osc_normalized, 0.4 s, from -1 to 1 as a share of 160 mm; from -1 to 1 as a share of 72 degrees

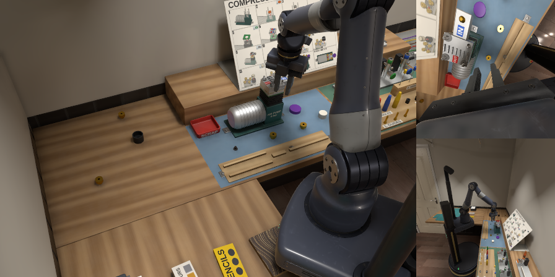R 327 -310 186, 0 0 -100, -100 3 0, 25. Base. Camera 79 685 964, 32 -63 -71, -89 -46 1

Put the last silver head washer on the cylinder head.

[-0.148, 0.097, -0.224, 0.001, -0.002, -0.609, 0.55, 0.000, 0.000, 0.000]
